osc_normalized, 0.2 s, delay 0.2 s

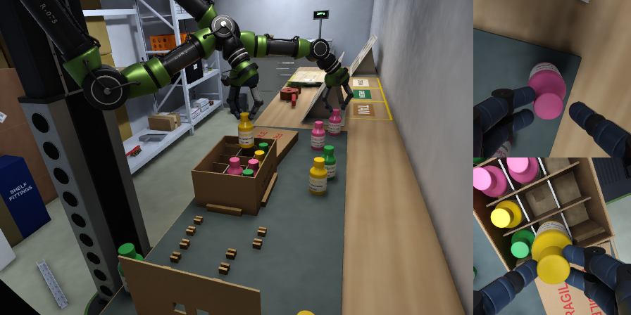R 462 92 219, -2 -1 -100, -95 31 2, 19, tips 0 -19 145, 12 18 146, -12 17 146. L 713 483 129, 8 2 -100, 98 17 9, 31, tips 0 24 145, 12 -23 147, -12 -24 147. Base. Camera 734 -699 496, -33 83 -45, 94 33 -7

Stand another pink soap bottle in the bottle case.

[-0.001, 0.001, -0.179, 0.000, 0.000, 0.000, 0.93, 0.000, 0.000, 0.000, 0.000, 0.000, 0.000, 0.000, 0.000, 0.000, 0.000, 0.000, 0.000, 0.000, 0.000, 0.000, 0.52, 0.000, 0.000, 0.000, 0.000, 0.000, 0.000, 0.000, 0.000, 0.000, 0.000, 0.000, 0.000]
